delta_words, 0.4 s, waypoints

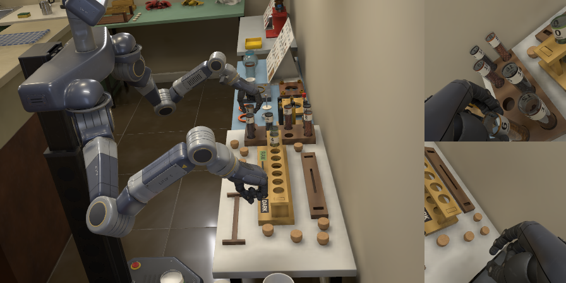R 20 712 918, 0 100 0, 94 0 34, 0, tips 17 47 121, 21 73 125, 5 33 83, -10 40 66, -21 39 59. L 63 809 1633, 0 100 0, -100 0 8, 26, tips 15 -25 124, 24 -66 125, 6 -66 125, -10 -40 64, -21 -39 57. Base. Camera 929, -6 50 87, 99 11 0

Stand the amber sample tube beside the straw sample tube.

R right 0 open 1t498500499i500500500m500500500r500500500l500500500 L right 1 up 88 near 3 ccw 1 tipright 2 close 15t501491498i499505499m500506498r500500496l500500497 B500500500
